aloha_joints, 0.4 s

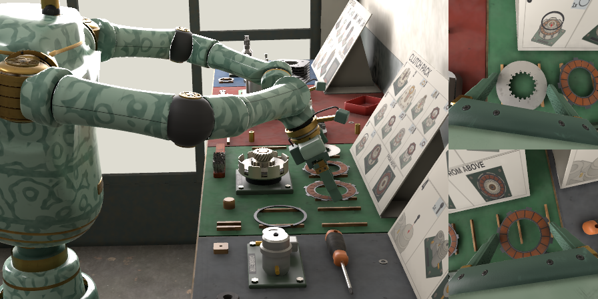R joints 91 19 -90 74 -142 84 34, 657 -92 915, 43 1 -90, 3 -100 0, 105. L joints 86 45 -92 76 -123 53 9, 674 293 870, 52 -14 -84, -25 -97 0, 101. Torso joints 293. Base. Camera 470 -1547 1499, -2 95 -33, 100 1 -3
[1.495, 0.786, -1.601, 1.319, -2.154, 0.933, 0.162, 0.92, 1.595, 0.323, -1.579, 1.284, -2.482, 1.460, 0.597, 0.96, 0.293, 0.000, 0.000, 0.000]

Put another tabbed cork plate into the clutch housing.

[1.495, 0.787, -1.601, 1.320, -2.155, 0.933, 0.163, 0.82, 1.677, 0.259, -1.589, 1.483, -2.483, 1.566, 0.637, 0.83, 0.293, 0.000, 0.000, 0.000]
